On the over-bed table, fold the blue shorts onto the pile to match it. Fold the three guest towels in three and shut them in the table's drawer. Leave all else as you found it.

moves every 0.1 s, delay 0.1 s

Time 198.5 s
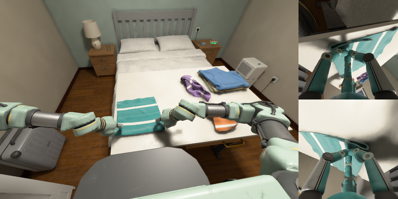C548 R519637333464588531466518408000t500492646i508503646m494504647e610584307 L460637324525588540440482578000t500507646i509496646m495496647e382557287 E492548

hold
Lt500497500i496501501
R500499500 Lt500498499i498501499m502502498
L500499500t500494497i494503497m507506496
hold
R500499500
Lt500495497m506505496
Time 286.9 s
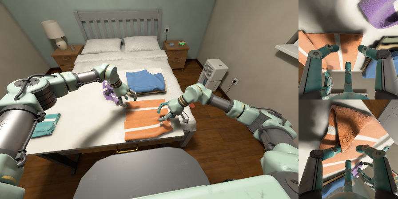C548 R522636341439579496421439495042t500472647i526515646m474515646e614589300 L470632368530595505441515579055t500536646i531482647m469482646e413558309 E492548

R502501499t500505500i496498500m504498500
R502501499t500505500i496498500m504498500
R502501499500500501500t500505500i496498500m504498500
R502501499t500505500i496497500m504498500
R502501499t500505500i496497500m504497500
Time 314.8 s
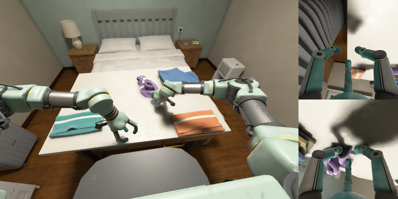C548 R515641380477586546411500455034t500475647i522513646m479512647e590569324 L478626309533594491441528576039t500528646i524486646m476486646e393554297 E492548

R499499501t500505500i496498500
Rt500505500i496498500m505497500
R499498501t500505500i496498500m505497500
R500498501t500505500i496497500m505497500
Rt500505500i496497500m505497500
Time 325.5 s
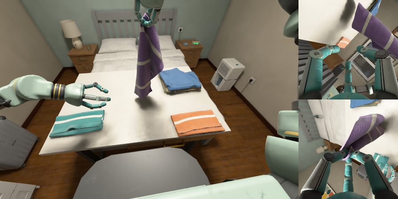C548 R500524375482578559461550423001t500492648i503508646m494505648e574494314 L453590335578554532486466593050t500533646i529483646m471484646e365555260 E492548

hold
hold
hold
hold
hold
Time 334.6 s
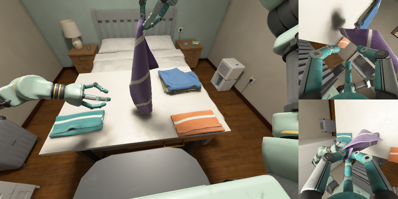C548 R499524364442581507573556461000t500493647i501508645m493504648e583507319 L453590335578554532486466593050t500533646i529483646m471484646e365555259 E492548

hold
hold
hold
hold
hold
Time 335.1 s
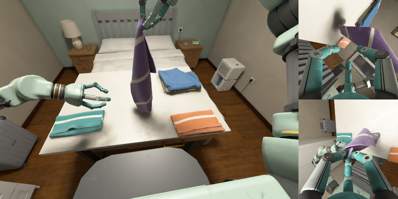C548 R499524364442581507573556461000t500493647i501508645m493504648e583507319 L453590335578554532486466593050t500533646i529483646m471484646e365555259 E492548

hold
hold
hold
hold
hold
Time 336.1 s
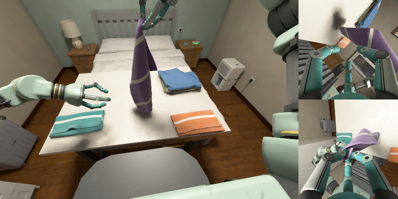C548 R499524364442581507573556461000t500493647i501508645m493504648e583507319 L453590335578554532486466593050t500533646i529483646m471484646e365555259 E492548

hold
hold
hold
hold
hold
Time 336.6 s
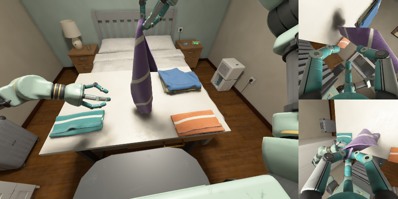C548 R499524364442581507573556461000t500493647i501508645m493504648e583507319 L453590335578554532486466593050t500533646i529483646m471484646e365555259 E492548

hold
hold
hold
hold
hold
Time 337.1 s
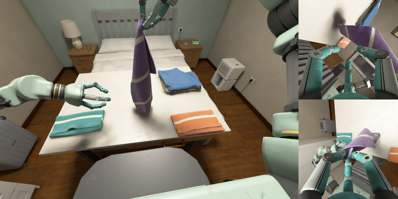C548 R499524364442581507573556461000t500493647i501508645m493504648e583507319 L453590335578554532486466593050t500533646i529483646m471484646e365555259 E492548

hold
hold
hold
hold
hold
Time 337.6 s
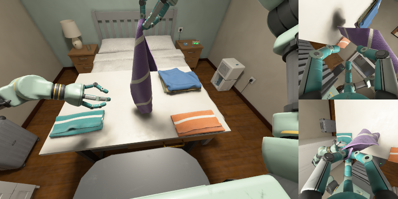C548 R499524364442581507573556461000t500493647i501508645m493504648e583507319 L453590335578554532486466593050t500533646i529483646m471484646e365555259 E492548

hold
hold
hold
hold
hold
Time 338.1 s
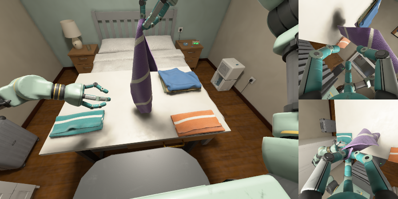C548 R499524364442581507573556461000t500493647i501508645m493504648e583507319 L453590335578554532486466593050t500533646i529483646m471484646e365555259 E492548

hold
hold
hold
hold
hold
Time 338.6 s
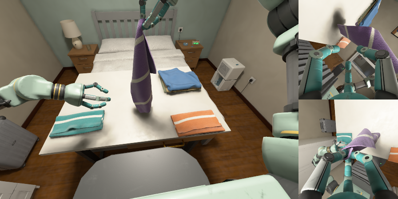C548 R499524364442581507573556461000t500493647i501508645m493504648e583507319 L453590335578554532486466593050t500533646i529483646m471484646e365555259 E492548

hold
hold
hold
hold
hold
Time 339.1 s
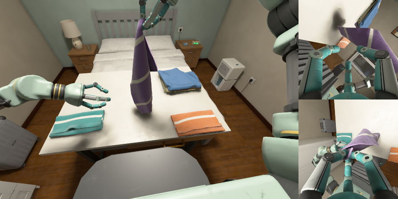C548 R499524364442581507573556461000t500493647i501508645m493504648e583507319 L453590335578554532486466593050t500533646i529483646m471484646e365555259 E492548

hold
hold
R502497499502500499500
R502496501505499498500
R503493502509498496500
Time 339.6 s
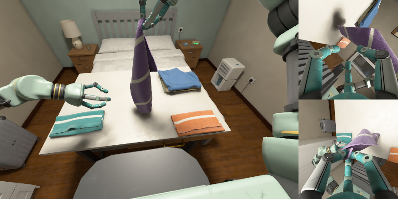C548 R499524364442581507574556462000t500493647i501508645m493504648e583507319 L453590335578554532486466593050t500533646i529483646m471484646e365555259 E492548

R503492503512498494500
R504491504513498493500
R504492504514498493500
R504491504514498493500
R504492504514498493500
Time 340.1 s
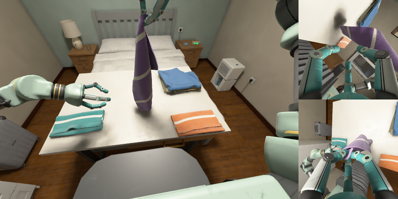C548 R500521367449584521579555474000t500493647i501509645m493504648e582502317 L453590335578554532486466593050t500533646i529483646m471484646e365555259 E492548

R503492504514498494500
R503494504513497494500
R503495503514497494500
R504495504514498493500
R503497503514498493500
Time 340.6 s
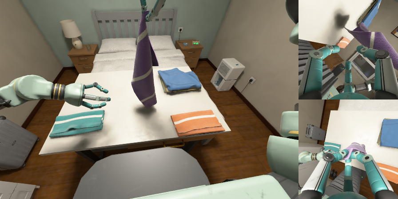C548 R501519369456582536585551488000t500493647i501509645m493504648e582499314 L453590335578554532486466593050t500533646i529483646m471484646e365555259 E492548

R503498503513498493500
R503499503513498494500
R503499503514498494500
R503499503514497494500
R503499503514497493500e502495495
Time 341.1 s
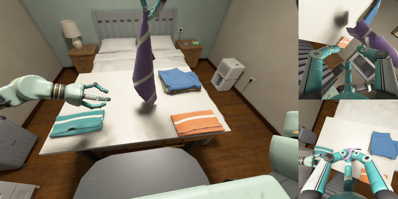C548 R502518372463577552590543501000t500493647i501509645m493504648e584497312 L453590335578554532486466593050t500533646i529483646m471484646e365555260 E492548

R503499503514498493500
R503499503514498493500
R502499502514498493500
R503499503513497494500
R503499503513498494500
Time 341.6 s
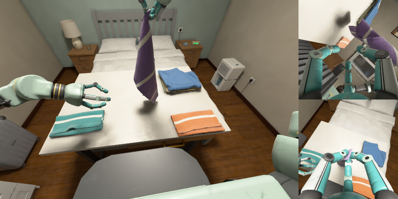C548 R503518374468568566594532512000t500493647i500509644m493504648e586494310 L453589335578554532486466593050t500533646i529483646m471484646e365555260 E492548

R503500503513498494500i474476472
R503499502514498493500
R503500502514497493500
R503499503514497493500
R502499503514497493500
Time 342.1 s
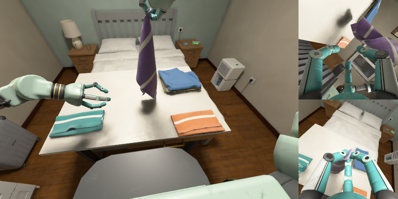C548 R504518376472557578596519521000t500493647i500509644m493504648e587494309 L453589335578554532486466593050t500533646i529483646m471484646e365555260 E492548

R502499503514498494500
R502500502513498494500
R503500501511498495500
R502499501509498496500
R502499500
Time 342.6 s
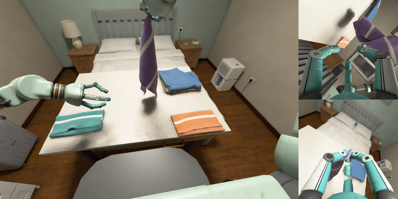C548 R504518378474543586596506527000t500493647i500509644m493503648e588494308 L453589335578554532486466593050t500533646i529483646m471484646e365555260 E492548

R501499499503500499500
hold
hold
hold
hold
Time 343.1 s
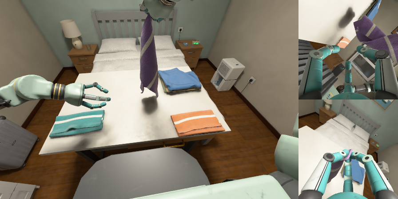C548 R504518378474540588596503527000t500493647i500509644m493503648e588494308 L453589335578554532486466593050t500533646i529483646m471484646e365555260 E492548

hold
hold
hold
hold
hold
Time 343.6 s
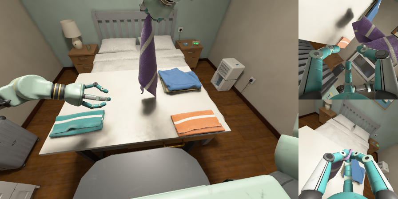C548 R504518378474540588596503527000t500493647i500509644m493503648e588494308 L453589335578554532486466593050t500533646i529483646m471484646e365555260 E492548

hold
hold
hold
hold
hold
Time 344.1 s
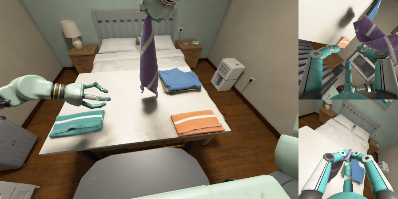C548 R504518378474540588596503527000t500493647i500509644m493503648e588494308 L453589335578554532486466593050t500533646i529483646m471484646e365555260 E492548

hold
hold
hold
hold
hold
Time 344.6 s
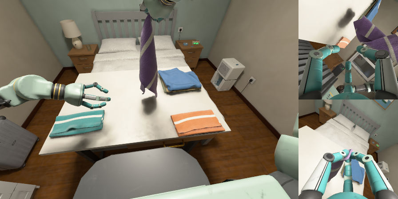C548 R504518378474540588596503527000t500493647i500509644m493503648e588494308 L453589335578554532486466593050t500533646i529483646m471484646e365555260 E492548

hold
hold
hold
hold
hold
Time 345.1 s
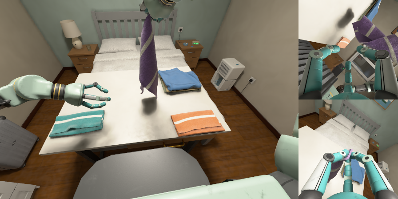C548 R504518378474540588596503527000t500493647i500509644m493503648e588494308 L453589335578554532486466593050t500533646i529483646m471484646e365555260 E492548

hold
hold
hold
hold
hold
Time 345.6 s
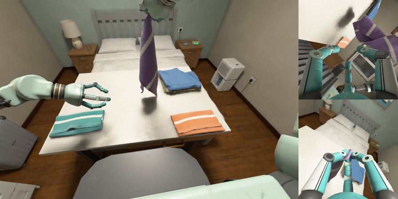C548 R504518378474540588596503527000t500493647i500509644m493503648e588494308 L453589335578554532486466593050t500533646i529483646m471484646e365555260 E492548

hold
hold
hold
hold
hold
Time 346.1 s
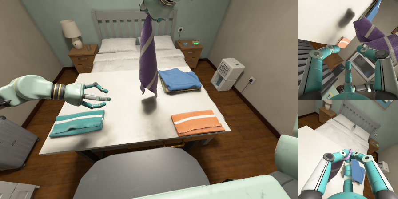C548 R504518378474540588596503527000t500493647i500509644m493503648e588494308 L453589335578554532486466593050t500533646i529483646m471484646e365555260 E492548

hold
hold
hold
hold
hold
